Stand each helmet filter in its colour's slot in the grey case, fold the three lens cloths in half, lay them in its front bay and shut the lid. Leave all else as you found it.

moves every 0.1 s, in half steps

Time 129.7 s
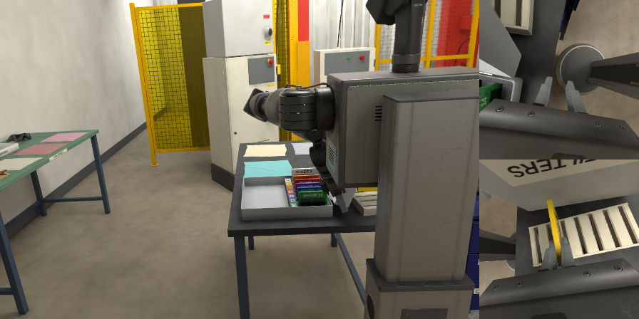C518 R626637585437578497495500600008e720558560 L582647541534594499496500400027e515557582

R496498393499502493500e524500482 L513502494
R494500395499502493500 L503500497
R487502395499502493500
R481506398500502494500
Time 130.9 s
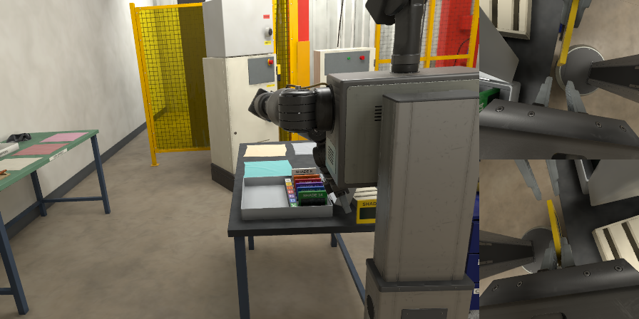C518 R610646540443582502503500600008e708576563 L584647540534594499496500400027e519558582

R490508495
R497502497
R500498500500502500500
hold
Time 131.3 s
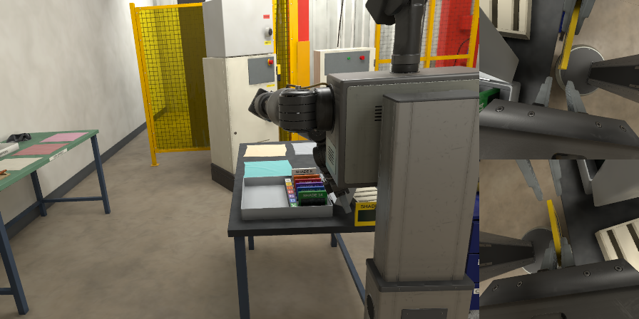C518 R609648539443582502504500600008e706578563 L584647540534594499496500400027e519558582

hold
hold
L506500500
L513500500
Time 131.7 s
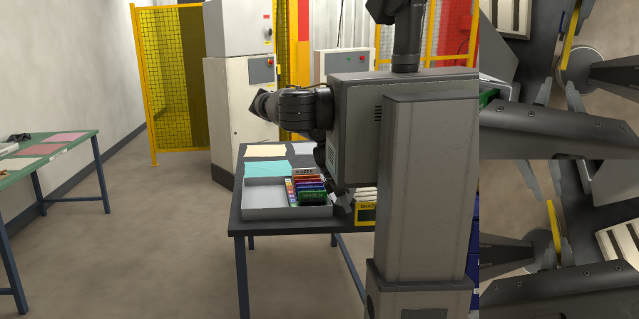C518 R608647539443582502504500600008e706578563 L585647540534594499496500400027e519558582

L524502498
R502500499 L533502498
L543502498
L548502498
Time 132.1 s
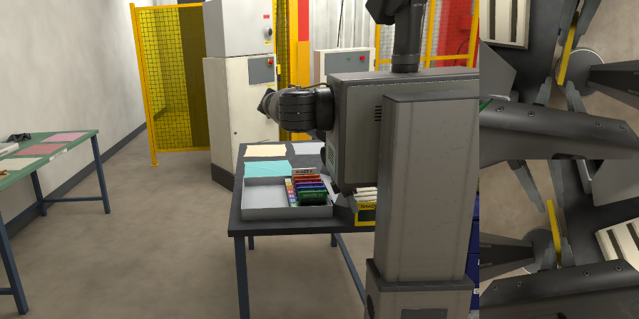C518 R609648539443582502504500600008e706578563 L592647540534594499496500400027e527558583

L546502498
L538502499
L528502499
L520502499
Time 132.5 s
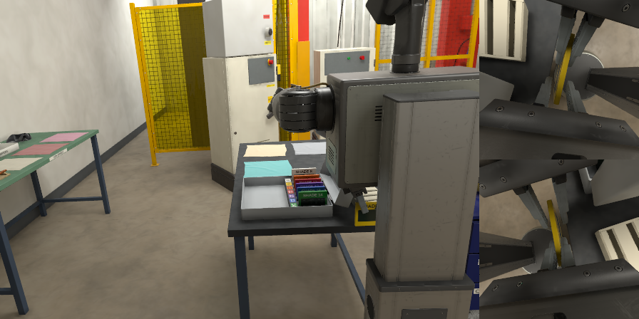C518 R609648539443582502504500600008e706578563 L599648540534594499496500400027e536558584

hold
hold
hold
L500498500500500500495
hold
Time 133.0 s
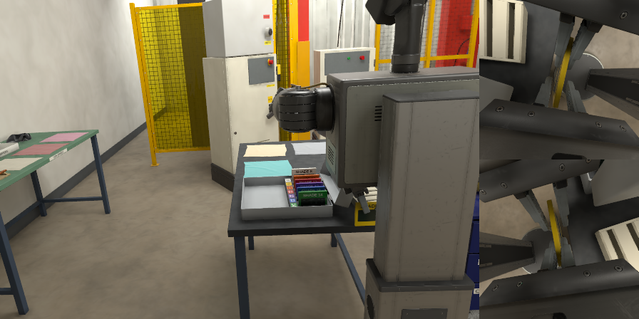C518 R609648539443582502504500600008e706578563 L600648540534594499496500400026e537558584

hold
L500500500500500500495
hold
L500500500500500500495
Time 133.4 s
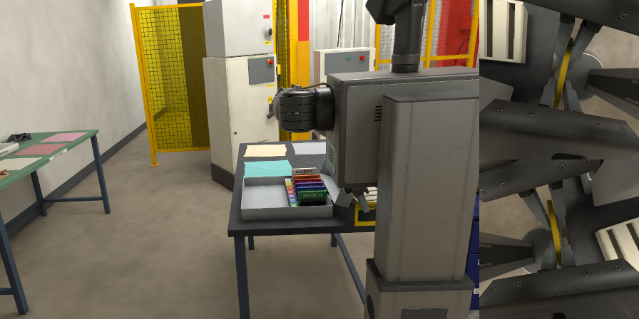C518 R609648539443582502504500600008e706578563 L600648540534594499496500400012e537558584

hold
L500500500500500500496
hold
L499500498500500500497
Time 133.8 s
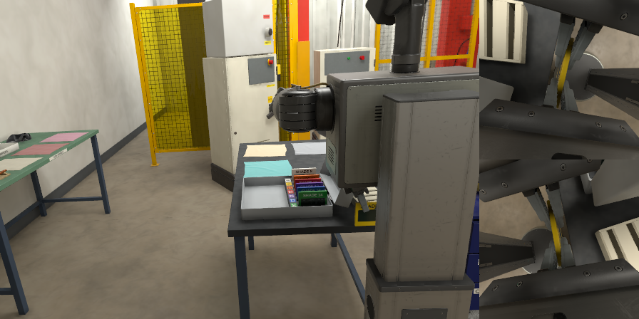C518 R609648539443582502504500600008e706578563 L600648540534594499496500400009e537558584

hold
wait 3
R500500500500500500519
hold
hold
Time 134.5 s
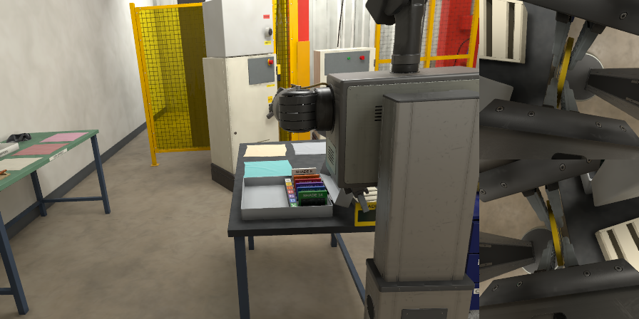C518 R609648539443582502504500600022e706578563 L600648539534594499496500400008e537558584

hold
hold
hold
R510496499 L486498502e489492499
R523490499 L469496503
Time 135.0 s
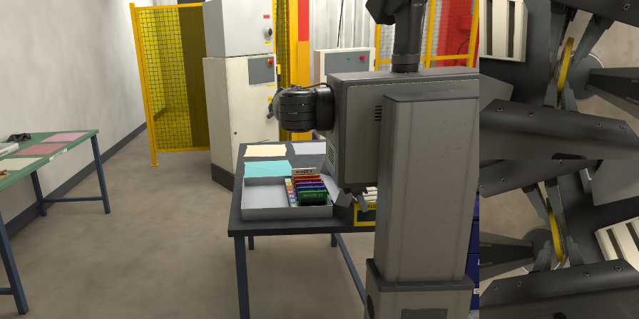C518 R609647539443582502504500600027e707577563 L599648540534594499496500400008e537557584

R541482499 L441494505
R555476500 L421492506
R565466508 L407488514
R568460515 L400484522
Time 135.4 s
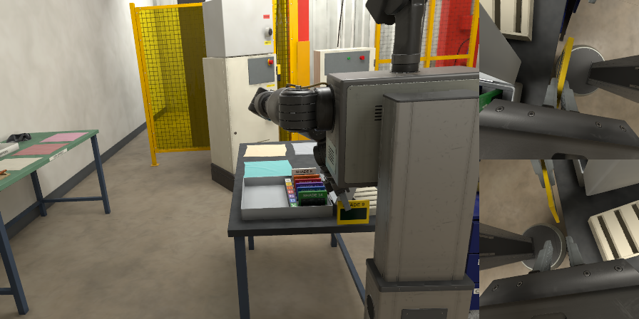C518 R621641540443582502504500600027e719572557 L582646542534594499496500400008e518557582

R567452527 L401478532
R564446535 L407472539
R563442541 L415460548e374444444
R562442542 L423450552e394434446
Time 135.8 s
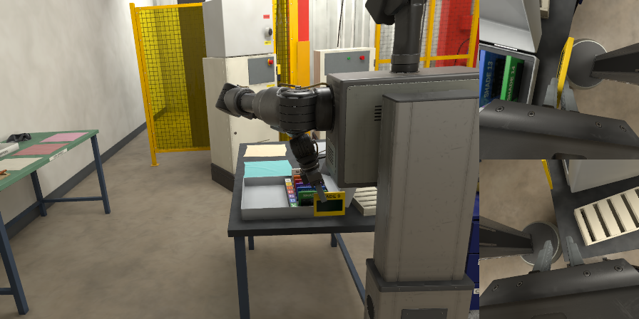C518 R634631547443582502504500600027e733558548 L563639551534594499496500400008e489550573

R562442542 L440440556e419428448
R559440545 L455434559
R550436544 L475436569
R540432544e522444468 L488444578
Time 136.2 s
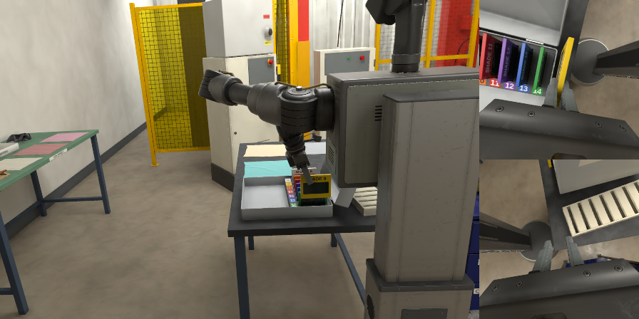C518 R646618556443582502504500600027e742546538 L555626563534594499496500400008e476536563

R529426546500500500500e515444477 L497460589
R520420546e505446485 L502478598
R515418545e502452490 L504490604
R513418544e499452493 L505496608
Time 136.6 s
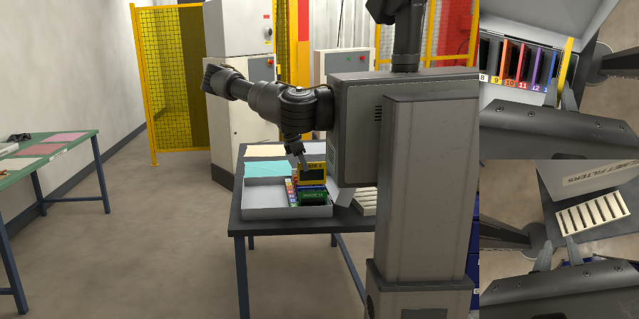C518 R650602565443582502504500600027e744535534 L556622583534594498496500400008e478531564

R512418539 L505500608
R511414535500500497503 L505500608
R505410525500500494500 L505500608e549496530
R500410513501500492506 L505500608
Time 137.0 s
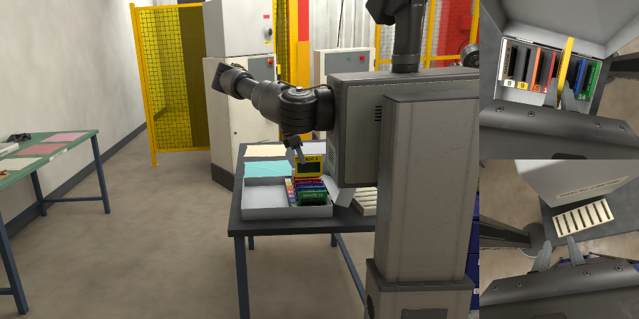C518 R652586571444583502504500600030e743526533 L557622602534594498496499400008e487531570

R497408505499500490500 L504500607
R494406502498500488503e476430502 L504502604
R494406500498500488500e467426502 L504510591
R494408500500500487500 L504524573
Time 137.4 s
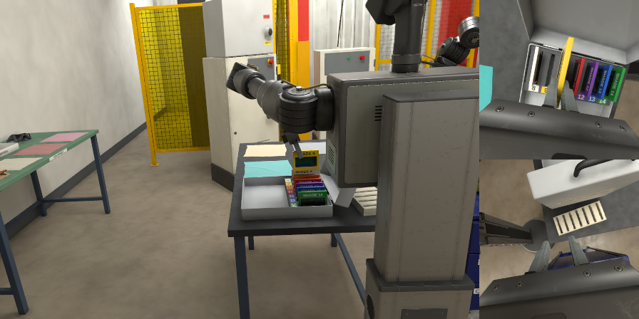C518 R651565572451587502504500600036e738512534 L558624625534594498496499400008e500533576

R494412500501500489500 L501540544
R494418500499500490503 L501554523
R496438498499500493500 L498558507
R496460498499500496500 L498554501
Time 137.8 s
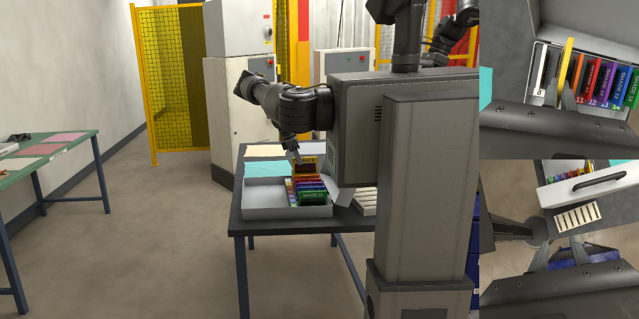C518 R650550572457590502504500600039e732501533 L558634629534594498496500400008e506540580

R497482500500498497500 L500540500
R501494502 L502526499
L502512499
hold
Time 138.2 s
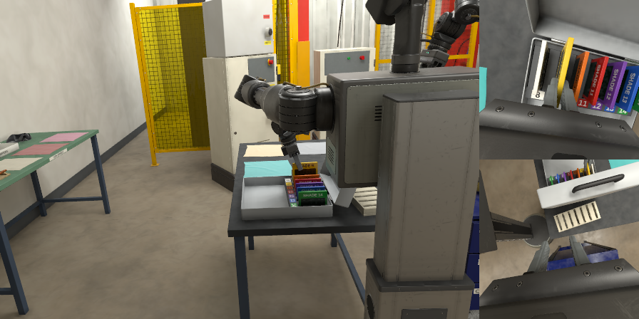C518 R650549572458591502504500600039e730499533 L558639629534594499496500400008e507544580

hold
hold
L500500500
L500502500
L500508500
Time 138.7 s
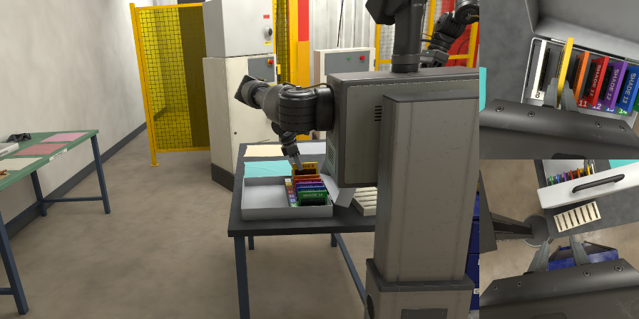C518 R650549572458591502504500600039e730500533 L558639629534594499496500400008e507545580

L500512500
L500516500
R499498498 L500518500
L502524499
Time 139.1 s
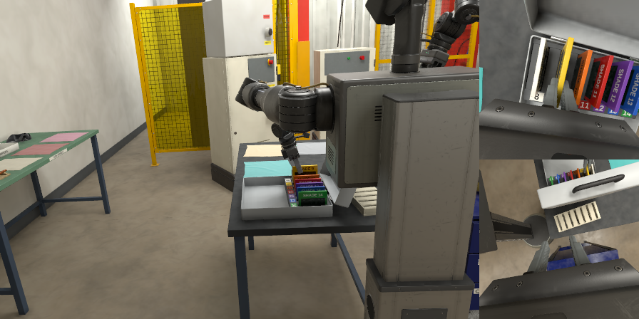C518 R650549572458591502504500600039e730500533 L558643629534594499496500400008e507547580

L500526500
L500528500
L500526500
L500520500
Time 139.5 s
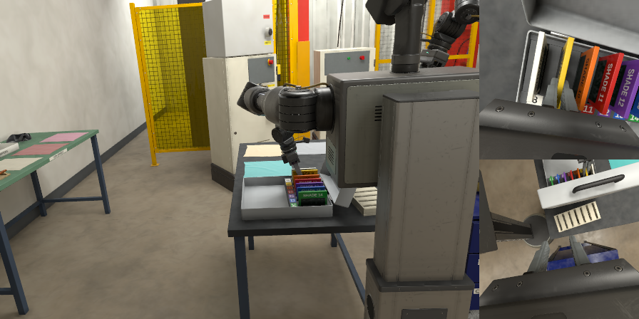C518 R650549572458591502504500600039e730499533 L558649629534594499496500400008e509551581

L500512500
L500506500
hold
hold
hold
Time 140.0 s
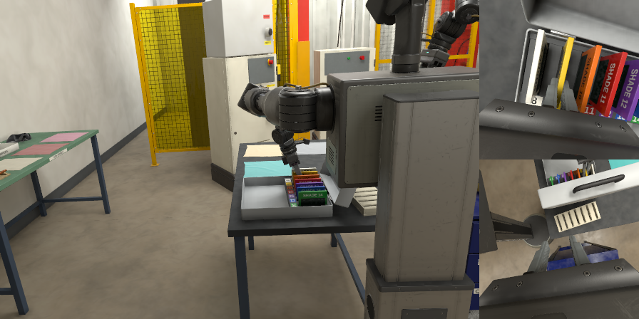C518 R650549572458591502504500600039e730499533 L558649629534594499496500400008e509552581

L500502500500500500519
hold
hold
R500500500
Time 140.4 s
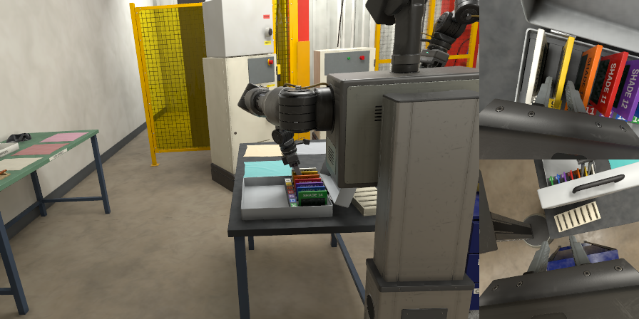C518 R650549572458591502504500600039e730499533 L558650630534594499496500400027e509552581

hold
hold
L499492498
L497482500e496482501
L493466501e490470501
